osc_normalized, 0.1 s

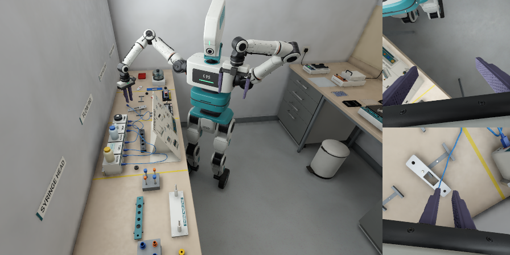R 259 -584 113, 1 1 -100, 98 -19 1, 26. L 306 213 409, 0 0 -100, 0 100 0, 128. Base. Camera 1316 442 985, -70 -33 -63, -43 90 2

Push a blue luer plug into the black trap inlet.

[-0.059, -0.090, 0.011, -0.005, -0.004, -0.098, 0.60, 0.000, 0.000, 0.000, 0.000, 0.000, 0.000, -1.00, 0.000, 0.000, 0.000]
